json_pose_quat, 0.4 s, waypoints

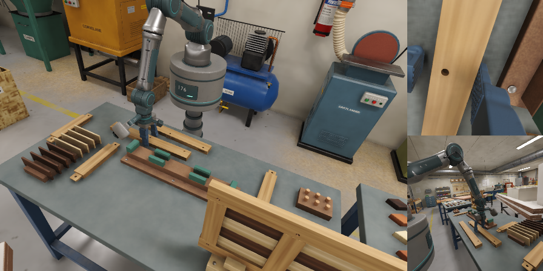R 564 -8 775, 0 0 -100, 100 -4 0, 62. Base. Camera 1276 507 1535, -74 -24 -63, -39 92 10
{"arm": {"position": [0.564, -0.008, 0.775], "rotation": [0.002, -0.721, -0.693, -0.002], "gripper": 0.062}, "base": [0.000, 0.000, 0.000]}

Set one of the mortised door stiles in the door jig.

{"arm": {"rotation": [0.000, -0.721, -0.693, 0.002], "gripper": 0.036}}
